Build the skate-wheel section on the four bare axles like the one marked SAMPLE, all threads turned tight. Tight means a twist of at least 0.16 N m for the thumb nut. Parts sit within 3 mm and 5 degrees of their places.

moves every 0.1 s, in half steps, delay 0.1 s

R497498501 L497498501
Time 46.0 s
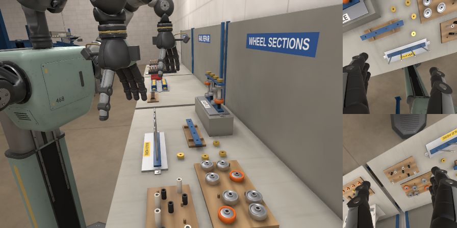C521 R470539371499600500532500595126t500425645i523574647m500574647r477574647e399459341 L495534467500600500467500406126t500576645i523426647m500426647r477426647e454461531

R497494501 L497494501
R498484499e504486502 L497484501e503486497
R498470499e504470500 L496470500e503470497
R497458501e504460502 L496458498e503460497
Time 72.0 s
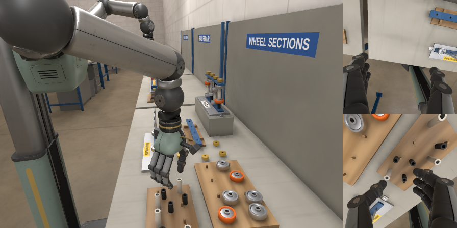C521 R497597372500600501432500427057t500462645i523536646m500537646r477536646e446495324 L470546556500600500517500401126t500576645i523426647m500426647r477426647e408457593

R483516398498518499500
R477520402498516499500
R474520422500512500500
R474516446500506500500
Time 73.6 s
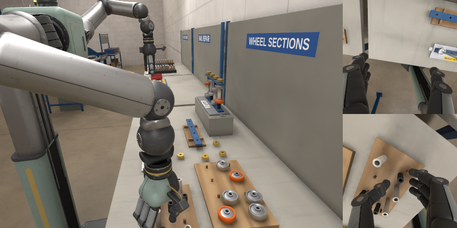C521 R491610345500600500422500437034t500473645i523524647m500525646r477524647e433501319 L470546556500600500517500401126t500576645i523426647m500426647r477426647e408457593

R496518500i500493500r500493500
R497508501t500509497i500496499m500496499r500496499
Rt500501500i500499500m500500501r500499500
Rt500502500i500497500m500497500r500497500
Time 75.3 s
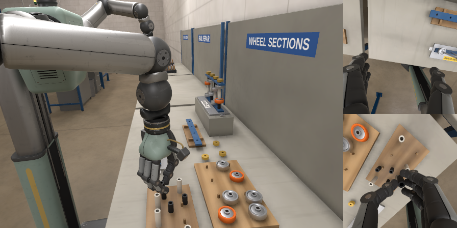C521 R491586365500600500434500425012t500487644i523510645m500516647r477510645e439496321 L470546556500600500517500401126t500576645i523426647m500426647r477426647e408457593

R498458599500470500500t500499501m500497499r500502501
R495462602500468500500m500498499e575460539
R494466604500466500500e577438549
R494466604502466501500e575434559
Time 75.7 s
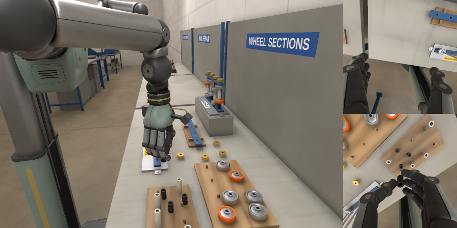C521 R491577387501600500454500411013t500485645i523512646m500515647r477512646e454487330 L470546556500600500517500401126t500576645i523426647m500426647r477426647e408457593

R491470602502468501500r500501500e571440568
R487474605500470500500e571440575
R484478602500474500500m500499500e566450581
R475480602502476501500e560462585
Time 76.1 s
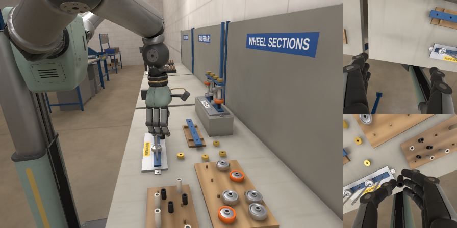C521 R489571409501600499476499403013t500485645i523512646m500515646r477513646e470474346 L470547556500600500517500401126t500576645i523426647m500426647r477426647e408457593

R469486597502480501500
R460494581502486501500
R459500559502492501500i500501500
R473500530
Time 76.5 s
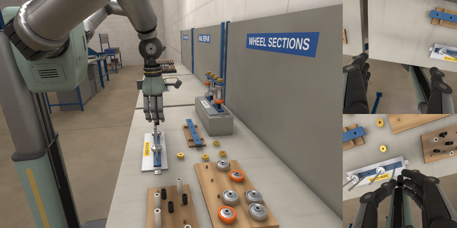C521 R482569429500600500489500401013t500485645i523512646m500516647r477513646e479470362 L470547557500600500517500401126t500576645i523426647m500426647r477426647e408457593

R489500506501498498500
hold
R499498497502500501500
hold
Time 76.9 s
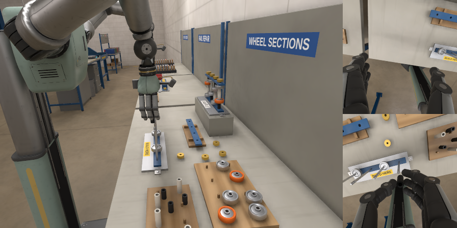C521 R480570431501600500490500400013t500485645i523513646m500516647r477513646e480470363 L470546556500600500517500401126t500576645i523426647m500426647r477426647e408457593

hold
R504516502502500501500
R508532506504500502500
R505530504
